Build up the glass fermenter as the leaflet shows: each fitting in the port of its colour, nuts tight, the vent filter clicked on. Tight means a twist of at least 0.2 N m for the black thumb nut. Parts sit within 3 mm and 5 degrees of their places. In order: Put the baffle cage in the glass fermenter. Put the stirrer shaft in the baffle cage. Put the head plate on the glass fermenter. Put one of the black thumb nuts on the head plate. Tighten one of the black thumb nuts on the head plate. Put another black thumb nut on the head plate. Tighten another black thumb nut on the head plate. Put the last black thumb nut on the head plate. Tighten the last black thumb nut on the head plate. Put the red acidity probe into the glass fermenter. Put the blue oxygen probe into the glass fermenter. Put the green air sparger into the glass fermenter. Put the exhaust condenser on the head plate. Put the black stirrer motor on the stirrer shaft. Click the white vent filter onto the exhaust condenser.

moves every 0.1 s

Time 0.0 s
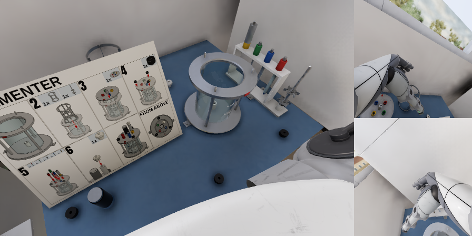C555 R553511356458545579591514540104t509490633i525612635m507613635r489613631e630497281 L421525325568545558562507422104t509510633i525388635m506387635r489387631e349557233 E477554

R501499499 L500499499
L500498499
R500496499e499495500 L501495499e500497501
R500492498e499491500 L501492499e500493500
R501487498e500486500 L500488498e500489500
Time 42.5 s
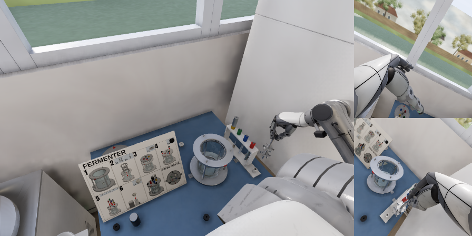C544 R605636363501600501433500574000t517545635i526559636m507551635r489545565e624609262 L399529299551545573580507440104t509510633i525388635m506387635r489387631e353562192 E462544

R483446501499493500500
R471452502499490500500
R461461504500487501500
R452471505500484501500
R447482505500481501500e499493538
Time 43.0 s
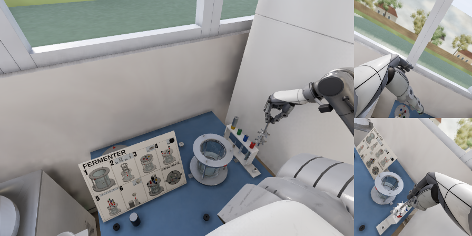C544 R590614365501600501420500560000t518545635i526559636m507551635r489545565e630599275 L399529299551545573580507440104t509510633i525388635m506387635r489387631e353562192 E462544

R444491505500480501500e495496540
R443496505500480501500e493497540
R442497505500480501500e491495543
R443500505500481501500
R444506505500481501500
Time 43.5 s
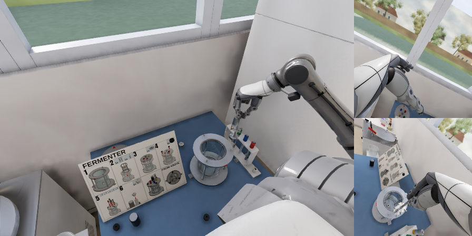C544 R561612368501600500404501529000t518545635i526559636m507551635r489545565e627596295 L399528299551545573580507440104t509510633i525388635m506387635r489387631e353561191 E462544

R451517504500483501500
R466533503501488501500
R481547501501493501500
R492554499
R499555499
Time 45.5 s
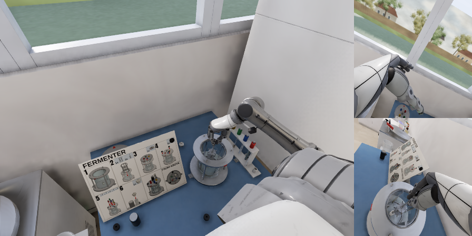C544 R546656370499600497401500510000t518545635i526559636m507551635r489545565e616612297 L399528299551545573580507440104t509510633i525388635m506387635r489387631e353561191 E462544

R500497501495500500500
hold
hold
hold
hold
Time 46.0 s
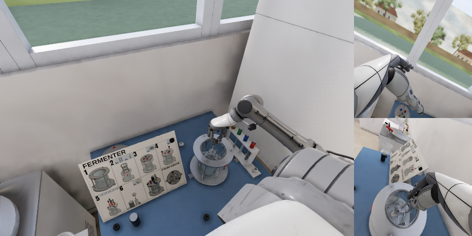C544 R546656370499600492401500510000t518545635i526559636m507551635r489545565e615611299 L399528299551545573580507440104t509510633i525388635m506387635r489387631e353561191 E462544

R500498499
hold
R500498499
hold
hold
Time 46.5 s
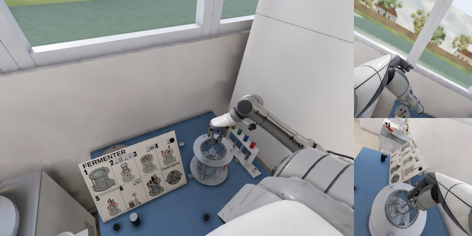C544 R546656370499600492401500510000t518545635i526559636m507551635r489545565e615611299 L399528299551545573580507440104t509510633i525388635m506387635r489387631e353561191 E462544

hold
R500500498499500501500
R501501498
R501502499
R501503499
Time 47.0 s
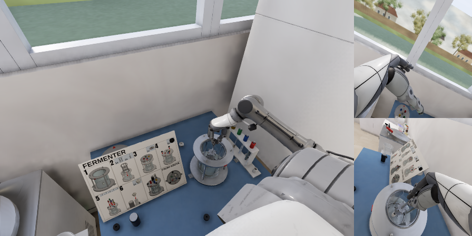C544 R546657370498600491401499510000t518545635i526559636m507551635r489545565e615611299 L399528299551545573580507440104t509510633i525388635m506387635r489387631e353561191 E462544

R500503498499500500500
R500503498
R500504498
R501506499
R501508499
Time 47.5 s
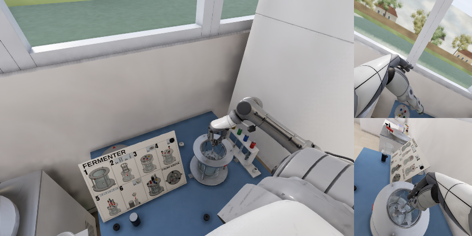C544 R546659370498600490401499510000t518545635i526559636m507551635r489545565e614612299 L399528299551545573580507440104t509510633i525388635m506387635r489387631e353561191 E462544

R500508499
R500505498
hold
hold
hold
R500504500
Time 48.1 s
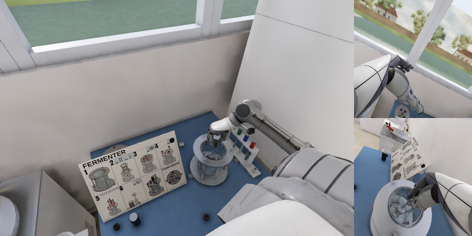C544 R546662370498600490401499510000t518545635i526559636m507551635r489545565e614613299 L399528299551545573580507440104t509510633i525388635m506387635r489387631e353561191 E462544

R500509500
R500510500
R500508499
hold
R500501498
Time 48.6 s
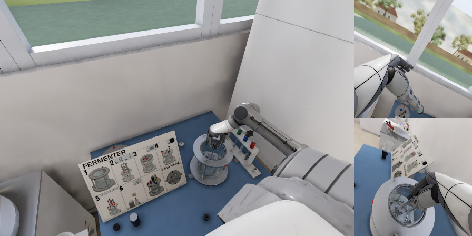C544 R546667370498600490401499510000t518545635i526559636m507551635r489545565e613615298 L399528299551545573580507440104t509510633i525388635m506387635r489387631e353561191 E462544

hold
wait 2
R500500499
R500501499
R500502499
R500502499
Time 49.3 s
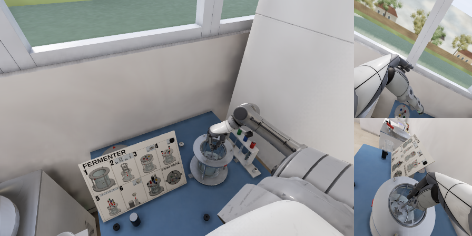C544 R546667370498600490401499510000t518545635i526559636m507551634r489545565e612615298 L399528299551545573580507440104t509510633i525388635m506387635r489387631e353561191 E462544

R500502499
hold
R501501499t501506498
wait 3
Rt500504499i499497499m500501500
Rt499498499i499502499m500506500r500499503
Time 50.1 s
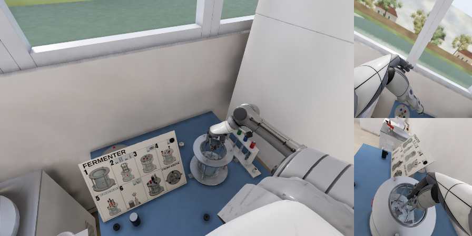C544 R546668370498600490401499510000t518546634i526558636m507552634r489545565e612615299 L399528299551545573580507440104t509510633i525388635m506387635r489387631e353561191 E462544

Rt498491500i500507500m501513501r500499505
Rt498489500i500508500m501515501r500499506
Ri500506500m500514502
Ri499504499m499511501
Ri499501499m499503500
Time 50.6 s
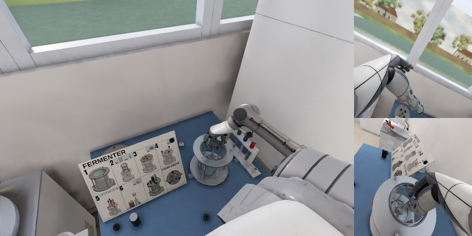C544 R546668370498600490401499510017t516535634i526567635m507569635r489543571e612615298 L399528299551545573580507440104t509510633i525388635m506387635r489387631e353561191 E462544

Rm500499500
R500494499t499496500i500502500m500501500
R500484499t499493500i500506500m500505500
R500473499t498490500i500509500m500509500e504493503
R500465498t498489500i500511500m500510500e505490505
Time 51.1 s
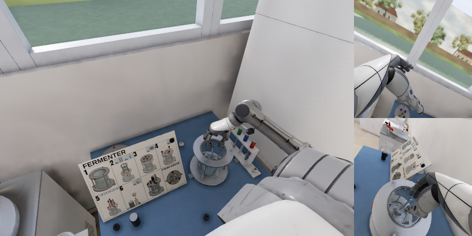C544 R546661370498600491401499510031t515527634i525574635m507575635r489543571e613614299 L399528299551545573580507440104t509510633i525388635m506387635r489387631e353561191 E462544

R501465498t498489500i500511500m500511500
R501471499t498489500i500511500m500511500
R500482499t499491500i500509500m500509500
hold
R500498499
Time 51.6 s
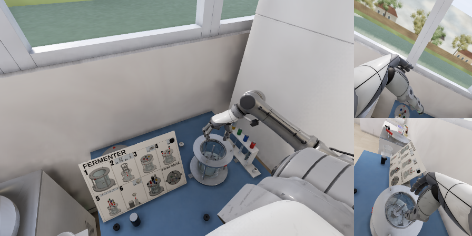C544 R546651370499600491401500510058t513514634i525588635m507589635r489543571e616609301 L399529299551545573580507440104t509510633i525388635m506387635r489387631e353561191 E462544

R500499499
hold
Rt500499500i500501501m500499500
Rt499494501i498507502m499489497
Rt498486501i495515501m499468479
Rt497481500i494516500m499462458
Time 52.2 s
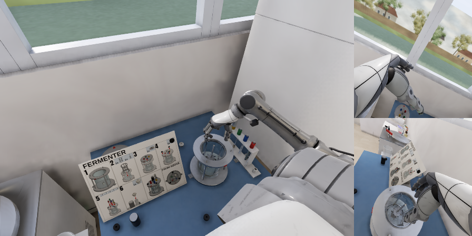C544 R546651370498600490401499510063t511504635i522600637m506566623r489543571e616609301 L399529299551545573580507440104t509510633i525388635m506387635r489387631e353561191 E462544

Rt497483498i493516497m500472452
Ri496509498
Ri497505498
Rm501500495
hold
B500500501
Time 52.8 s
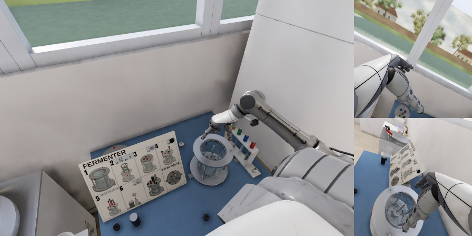C544 R546651370498600490401499510073t509490633i516612634m507547580r489543571e616609301 L399529299551545573580507440104t509510633i525388635m506387635r489387631e353561191 E462544

B503496510
B509491525
B516484542
B521480556
B524476566
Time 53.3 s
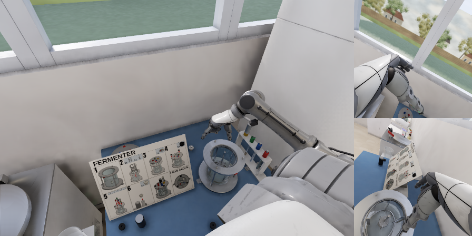C544 R546651371498600491401499510074t509490633i516612634m507548580r489543571e616610302 L399529299551545574580507440104t509510633i525388635m506387635r489387631e353562193 E462544

B526474571
B527474571
B525476567
B522479559
B517483547
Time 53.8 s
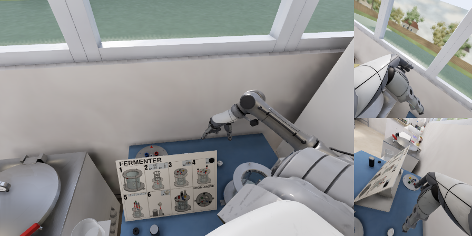C544 R546651370498600490401499510074t509490633i516612634m507548580r489543571e616609300 L399529299551545573580507440104t509510633i525388635m506387635r489387631e353561190 E462544

B511489530
hold
hold
hold
hold
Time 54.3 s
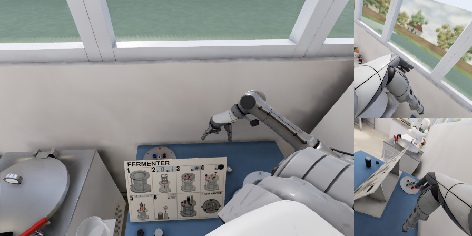C544 R546651370499600490401500510074t509490633i516612634m507548580r489543571e616609300 L399529298551545573580507440104t509510633i525388635m506387635r489387631e353561191 E462544

hold
hold
hold
hold
hold
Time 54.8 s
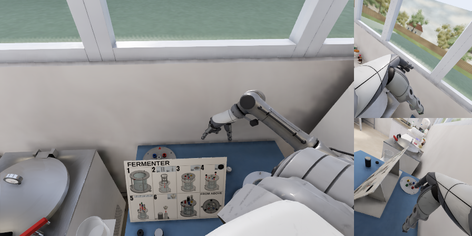C544 R546651370498600490401499510074t509490633i516612634m507548580r489543571e616609300 L399529299551545573580507440104t509510633i525388635m506387635r489387631e353561191 E462544

hold
hold
R490504501500496500500t501503501i500493502
R479509503501492500500t501507501i500490502
R466515505502488500500t502510501i500488501
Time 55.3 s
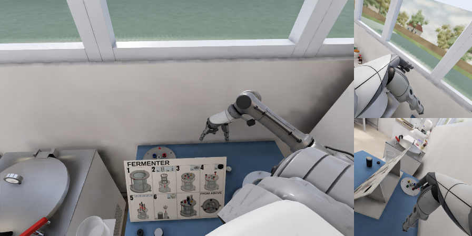C544 R542653371499600491400499505068t509493634i516606636m507547580r489543571e613610304 L399529299551545573580507440104t509510633i525388635m506387635r489387631e353561191 E462544

R458519506502485501500t502511500i500489500
R454521506502482501500t502509499i500491499
R452521506502482501500t502509500i500497500
R452521506503482501500t501503500i500496500
R452522506503482501500i500499500
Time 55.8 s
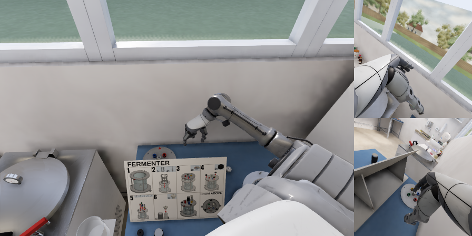C544 R519664375500600493403499475047t512507634i516595636m507547580r489543571e596616319 L399529299551545573580507440104t509510633i525388635m506387635r489387631e353561191 E462544

R452522506503482501500t500503500i500494500m500500499r500500499
R451522507503482501500t500501500i500499500m500499500r500500501
R451521507503482501500i500499500r500500501
R452521507503482501500t500501500i500501500m500500501r500500501
R454520506502483501500i500501500
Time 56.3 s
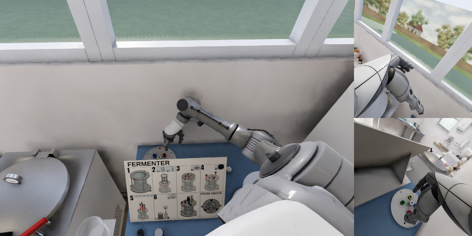C544 R494676379500600497416499445044t512508634i516591635m507547580r489543572e571619333 L399529299551545573580507440104t509510633i525388635m506387635r489387631e354561191 E462544

R459518505502484501500r500500499
R501499500500500500500 B500500500
hold
R500501500
hold
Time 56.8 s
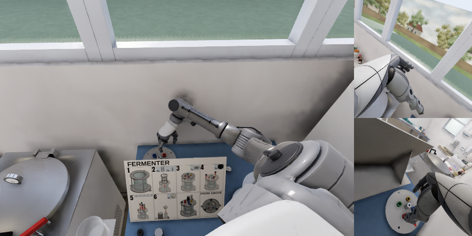C544 R489679380500600498420499440044t512509634i516592635m507547580r489543571e565620335 L399529299551545573580507440104t509510633i525388635m506387635r489387631e353561191 E462544

hold
R501500500
R496506500502499502500
R491513500504497503500
R485520500506495505500
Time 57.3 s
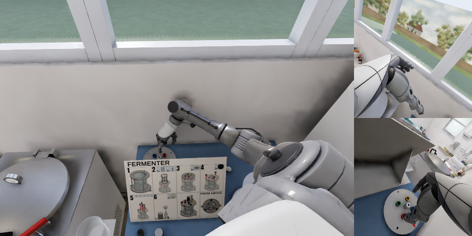C544 R488681380498600500421499439044t512509634i516592635m507547581r489543571e564621334 L399529299551545573580507440104t509510633i525388635m506387635r489387631e354561191 E462544

R482524500508494506500
R481525498508493506500
R482524498508494506500
R486519499507495505500
R490514499505497503500
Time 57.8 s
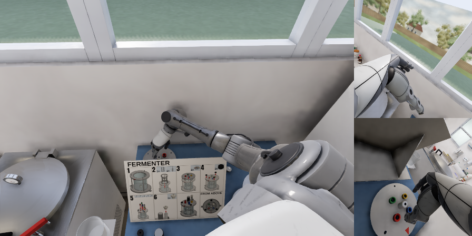C544 R478694380488599511428499431044t512509634i516592635m507547581r489543571e557625332 L399529299551545573580507440104t509510633i525388635m506387635r489387631e354561191 E462544

R495507500503498502500
R498502499
hold
hold
hold
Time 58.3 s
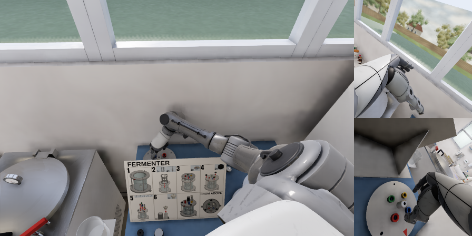C544 R477696380486598514429500429044t512509634i516592635m507547581r489543571e556625331 L399529299551545573580507440104t509510633i525388635m506387635r489387631e354561191 E462544

hold
R501499500
hold
R502499500
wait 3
R500499499e499495506
Re505486514
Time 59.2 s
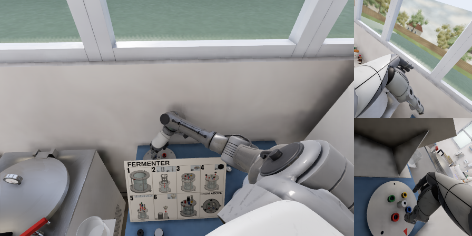C544 R477696380486598514429500429044t512509634i516592635m507547581r489543571e556625332 L399529299551545573580507440104t509510633i525388635m506387635r489387631e354561191 E462544

Re508479520
Re508476522
Re506475522
R501499499e503475522
Re500480517
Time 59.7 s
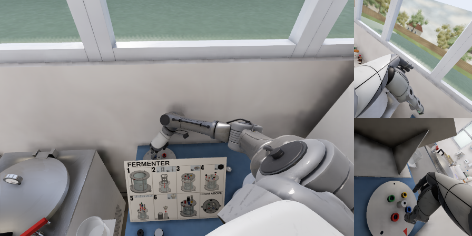C544 R477696380486598514429500429044t512509634i516592635m507547581r489543571e561613342 L399529299551545573580507440104t509510633i525388635m506387635r489387631e354561191 E462544

hold
R501499499
hold
hold
R500508499
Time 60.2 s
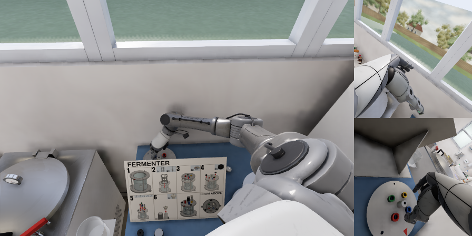C544 R477696380486598514429500429044t512509634i516592635m507547581r489543571e561610344 L399529299551545573580507440104t509510633i525388635m506387635r489387631e354561191 E462544

R500517498500499500500
R500522498
R500521499
R500518498
R501515498
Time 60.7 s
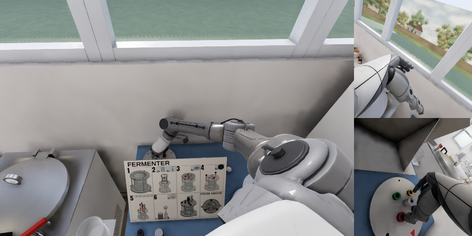C544 R476706380486598513430499429044t512509634i516592635m507547581r489543571e555615342 L399529299551545573580507440104t509510633i525388635m506387635r489387631e354561191 E462544

R501512499
R501511499
hold
R501505500
hold
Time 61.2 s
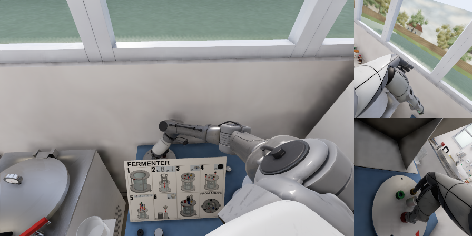C544 R476710381486598514430500429041t512511634i516590635m507547581r489543571e552617341 L399529299551545573580507440104t509510633i525388635m506387635r489387631e353561191 E462544

Ri500503500
Rt499497500
R505503500499502499500
R510503500499506499500i500504500
R518503500498510498500t499496500
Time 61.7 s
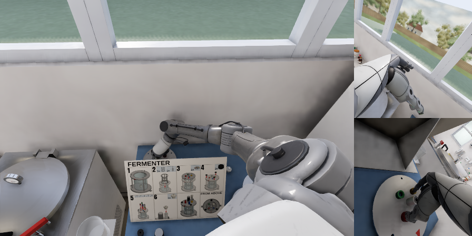C544 R478710381487598514427500432040t513513634i517592635m507547581r489543571e554616341 L399529299551545573580507440104t509510633i525388635m506387635r489387631e354561191 E462544

R526503499497514497500t499494500
R530503499496516497500t499492500
R532503500496517498500t499490500
R531503500496517498500t498489500i500499500e525498495
R529504501495517498500t498488500i500498500e522496496
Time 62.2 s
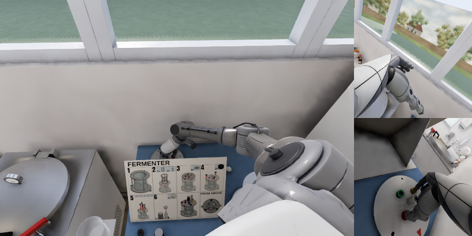C544 R490710381495599511411500454039t513516634i516595635m507547581r489543571e567616339 L399529299551545573580507440104t509510633i525388635m506387635r489387631e354561191 E462544

R529503501495517498500t498487499e522497495
R530503501496516499500t498486499i501498500
R530503500496516499500t498485499i501497500
R531503500495516499500t497483499i500497500
R530503500495516499500i500497500
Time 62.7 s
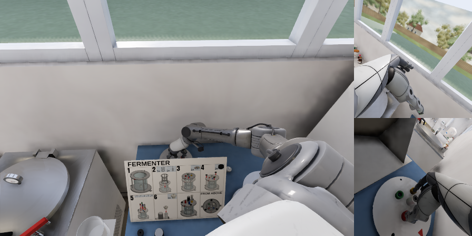C544 R502709382499600504402500480041t512513633i517592635m507547581r489543571e578614336 L399529299551545573580507440104t509510633i525388635m506387635r489387631e354561191 E462544

R530503500496516500500
R530504500496516500500t499495500i500496500m500500499
R530504500496516500500t499500501i499495500m500500497r500500497
R529504500496516500500t499501501m500500496
R530504500495517500500r500500497
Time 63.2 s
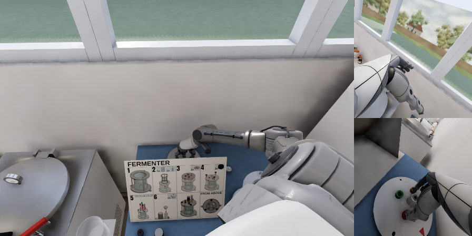C544 R514709382500600497400500506037t513517634i517594635m507547577r489543568e588612331 L399529299551545573580507440104t509510633i525388635m506387635r489387631e354561191 E462544

R531504501495517500500t499495500i500494500m500500497r500501497
R531503501496516501500t498493500i499494500r500501498
R531503500496516501500t498492500m500500499r500501500
R531504500496516500500i499494500m500500501r500500501
R530504500496516500500t498491500r500500502
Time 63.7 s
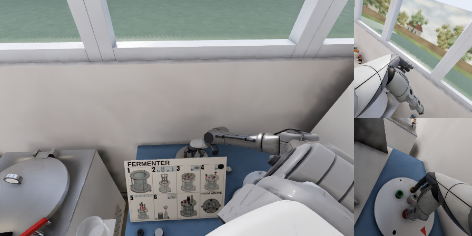C544 R526709383496599490406499533036t513519634i517595635m507547576r489544567e597610326 L399529299551545573580507440104t509510633i525388635m506387635r489387631e354561191 E462544

R530503500496516501500m500500502
R531503500496516501500i499495500
R531504500496517501500m500500502r500499501e514495491
R531504500497517501500
R530504500497516502500
